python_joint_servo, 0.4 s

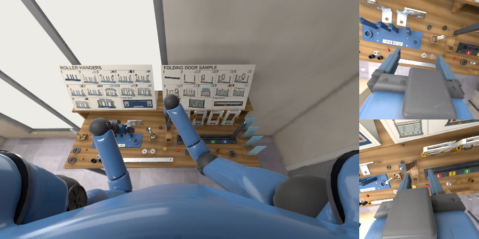R joints -32 23 92 -11 -98 28, 561 38 279, 34 0 -94, 1 -100 1, 46. L joints 21 -4 130 8 -104 -17, 437 320 294, 39 0 -92, 0 -100 0, 94. Torso joints 845. Base. Head 0 58. Camera 99 0 956, 53 0 -85, 0 -100 0
right.servo_j([-0.560, 0.397, 1.610, -0.186, -1.707, 0.496])
right.gripper.move(0.046)
left.servo_j([0.367, -0.075, 2.267, 0.141, -1.813, -0.303])
left.gripper.move(0.094)
torso.move(0.845)
base.move(0.000, 0.000, 0.000)
head.move(-0.001, 1.012)

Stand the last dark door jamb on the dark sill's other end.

right.servo_j([-0.632, 0.474, 1.449, -0.201, -1.634, 0.578])
left.servo_j([0.365, -0.075, 2.268, 0.141, -1.813, -0.302])
